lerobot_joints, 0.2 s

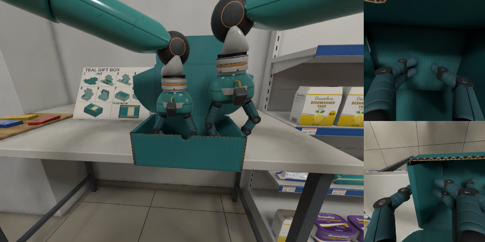R joints 105 45 -81 98 84 -86 -14, 504 -81 59, 12 -12 -99, 1 99 -12, 37, tips 0 -28 146, 12 28 146, -12 24 147. L joints 110 41 -95 86 98 -70 -24, 524 55 18, 1 -1 -100, 0 100 -1, 26, tips 0 21 143, 12 -22 145, -12 -22 145. Torso joints 432. Base. Head 5 18. Camera 195 8 192, 95 9 -30, 9 -100 0
{"right_j1.pos": 105.1, "right_j2.pos": 45.3, "right_j3.pos": -81.4, "right_j4.pos": 98.5, "right_j5.pos": 83.7, "right_j6.pos": -86.4, "right_j7.pos": -13.5, "right_grip.pos": 29, "right_thumb_x.pos": 0.0, "right_thumb_y.pos": -28.1, "right_thumb_z.pos": 145.7, "right_index_x.pos": 11.5, "right_index_y.pos": 27.6, "right_index_z.pos": 146.5, "right_middle_x.pos": -11.5, "right_middle_y.pos": 23.8, "right_middle_z.pos": 147.2, "left_j1.pos": 110.1, "left_j2.pos": 41.1, "left_j3.pos": -95.0, "left_j4.pos": 86.0, "left_j5.pos": 97.8, "left_j6.pos": -70.2, "left_j7.pos": -23.6, "left_grip.pos": 20, "left_thumb_x.pos": 0.0, "left_thumb_y.pos": 20.9, "left_thumb_z.pos": 143.5, "left_index_x.pos": 11.5, "left_index_y.pos": -21.8, "left_index_z.pos": 145.0, "left_middle_x.pos": -11.5, "left_middle_y.pos": -22.0, "left_middle_z.pos": 145.1, "t1.pos": 432.0, "forward.pos": 0.0, "left.pos": 0.0, "turn_left.pos": 0.0, "pan.pos": 5.2, "tilt.pos": 17.7}

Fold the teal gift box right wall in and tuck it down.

{"right_j1.pos": 104.8, "right_j2.pos": 45.3, "right_j3.pos": -82.0, "right_j4.pos": 98.6, "right_j5.pos": 82.9, "right_j6.pos": -86.4, "right_j7.pos": -13.4, "right_grip.pos": 20, "right_thumb_x.pos": 0.0, "right_thumb_y.pos": -20.7, "right_thumb_z.pos": 143.9, "right_index_x.pos": 11.5, "right_index_y.pos": 23.1, "right_index_z.pos": 145.4, "right_middle_x.pos": -11.5, "right_middle_y.pos": 20.6, "right_middle_z.pos": 145.9, "left_j1.pos": 109.4, "left_j2.pos": 40.7, "left_j3.pos": -95.6, "left_j4.pos": 85.4, "left_j5.pos": 97.3, "left_j6.pos": -70.0, "left_j7.pos": -23.6, "left_grip.pos": 26, "left_thumb_x.pos": 0.0, "left_thumb_y.pos": 25.8, "left_thumb_z.pos": 145.2, "left_index_x.pos": 11.5, "left_index_y.pos": -24.7, "left_index_z.pos": 145.8, "left_middle_x.pos": -11.5, "left_middle_y.pos": -25.2, "left_middle_z.pos": 146.7, "t1.pos": 431.2, "forward.pos": -0.1, "left.pos": 0.0, "turn_left.pos": 0.0, "pan.pos": 5.2, "tilt.pos": 17.7}
